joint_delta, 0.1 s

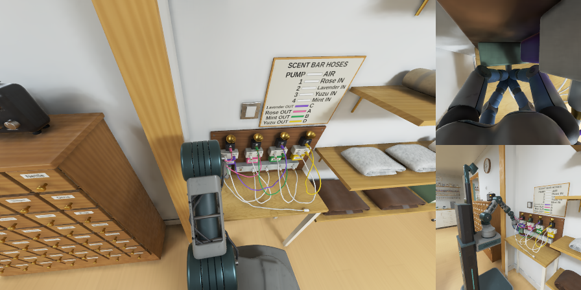R joints -75 73 33 108 20 20 129, 556 68 106, 29 -30 -91, -73 -69 0, 5, tips 0 -14 156, 16 0 157, 0 10 157, -10 0 158. Torso joints 551. Base. Camera 24 154 811, 75 -8 -66, -11 -99 0

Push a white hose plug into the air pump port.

R498502499502501499501517t500491501i506500500m500513499r487500499 B500500500
